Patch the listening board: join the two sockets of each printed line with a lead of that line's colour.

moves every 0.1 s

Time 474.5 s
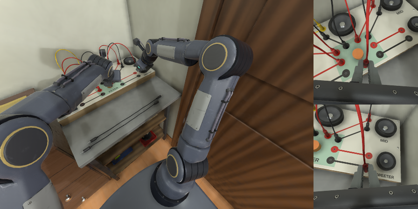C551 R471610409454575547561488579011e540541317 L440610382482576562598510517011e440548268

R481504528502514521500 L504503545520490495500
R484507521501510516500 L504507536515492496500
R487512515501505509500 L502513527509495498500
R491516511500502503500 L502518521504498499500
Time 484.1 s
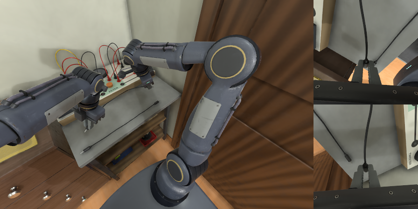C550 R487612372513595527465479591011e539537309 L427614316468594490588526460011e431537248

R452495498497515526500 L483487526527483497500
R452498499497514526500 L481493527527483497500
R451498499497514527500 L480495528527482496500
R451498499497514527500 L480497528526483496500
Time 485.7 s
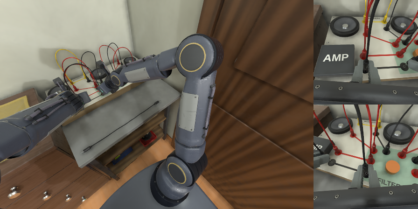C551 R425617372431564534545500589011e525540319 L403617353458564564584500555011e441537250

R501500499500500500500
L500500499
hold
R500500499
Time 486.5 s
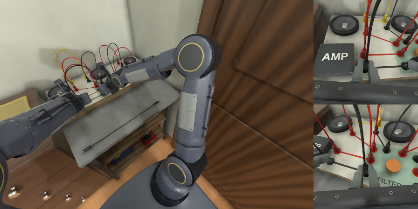C550 R425618372431564534545500589011e525541320 L403618353458564565584499555011e442537251

R500505498 L500505499
R500505498 L500505499
R500506499 L500506499
R500506499 L500506499
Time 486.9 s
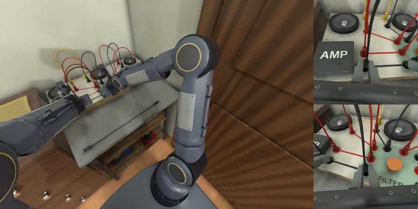C550 R425620372431564534545500589011e523541320 L403620353458564565584499555011e444538253

R500507499 L500506499
R501508499 L501508499
R501509499 L501509499
R501511499 L501510499
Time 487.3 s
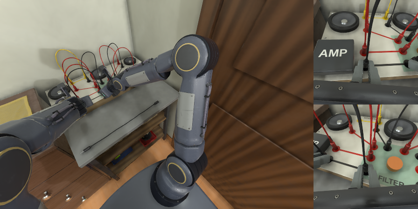C550 R425622372431563535545500589011e523541321 L403622353458563565584499555011e447539255

R501512499 L501510498
R501512499 L501513498
R501515499 L501515498
R500500500499500499500 L500500500499500500500
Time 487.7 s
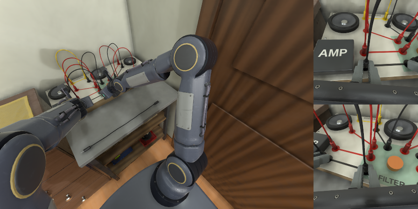C550 R424622372430562536545500589011e522542322 L402622354457562566584499555011e450540257

R500500500498500498500 L500501500498500499500
hold
hold
hold
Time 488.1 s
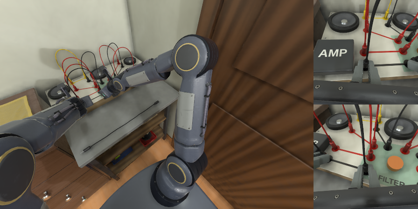C550 R425622372430563535545501589011e523541321 L403622353458563565584499555011e448539255

hold
R501500499499500498500 L500499499499500499500
R501499499
L500498499
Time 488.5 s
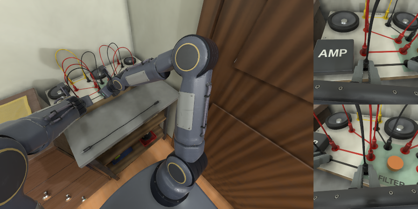C550 R425622372431564534545501589011e523541321 L403622353458564565584499555011e446539254

hold
R501498499
hold
R501498499500500500510 L501498499500500500510
R501498499500500500506 L501498498500500500506
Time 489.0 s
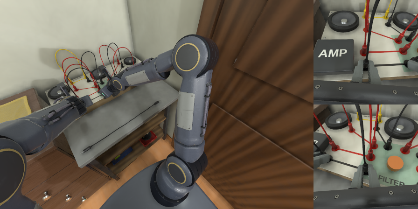C551 R425622371431564534545501589011e524541321 L403622353458564564584499555011e445538253

hold
hold
R501499498 L501499498
R508493495501500499500 L504495493499501500500
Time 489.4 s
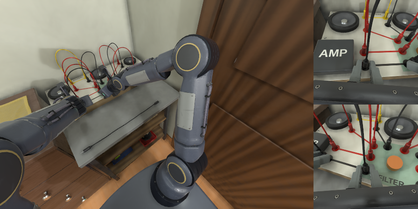C551 R425622371431564534545501589017e524541321 L403621353458564565584499555017e445538253

R516486492501499497500 L507489487498502500500
R520483490501496492500 L508487484492505501500
R523487492502492486500 L509488483486509502500
R529491494503489481500 L509489478480513503500
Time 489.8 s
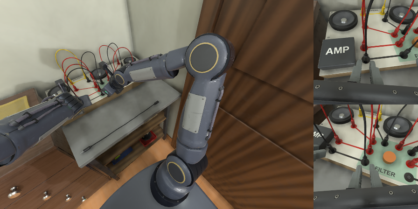C550 R433616368437571531539494592017e531539316 L406617347462570560587506548017e435535244

R537493495503487476500 L512491472476516504500
R541496496503486474500 L513494469474518504500
R542498497503485474500 L512497468473518503500
R542498497503485474500 L512499467473518503500
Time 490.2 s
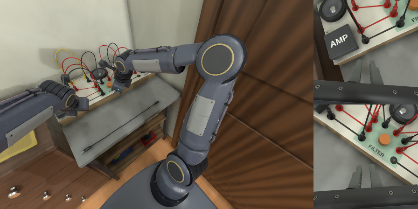C550 R450614367461589524514480597017e536538312 L411614334470587538595524518017e426535238

R542499497503486474500 L512499467473517504500
R543499497504485473500 L511499466473518504500
R543499497504485473500 L511500466473518504500
R542498497504486473500 L510500467473517504500
